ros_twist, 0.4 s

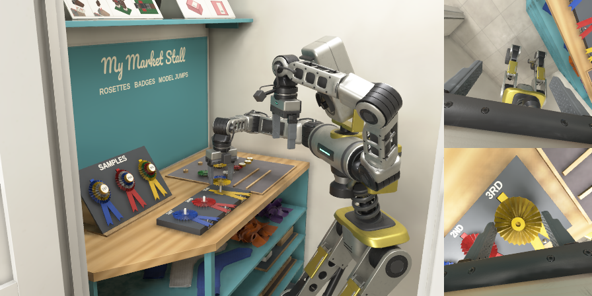R 403 -268 937, 2 -7 -100, -95 -31 0, 74. L 313 135 1192, 0 0 -100, 0 -100 0, 110. Base. Camera 789 1347 1533, -23 -93 -27, -97 24 0

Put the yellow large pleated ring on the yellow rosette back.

right_twist: {linear: {x: 0.000, y: 0.001, z: -0.020}, angular: {x: 0.00, y: 0.00, z: 0.00}}
right_gripper: {position: 0.073}
left_twist: {linear: {x: 0.000, y: 0.000, z: 0.000}, angular: {x: 0.00, y: 0.00, z: 0.00}}
left_gripper: {position: 0.110}
cmd_vel: {linear: {x: 0.000, y: 0.000}, angular: {z: 0.000}}
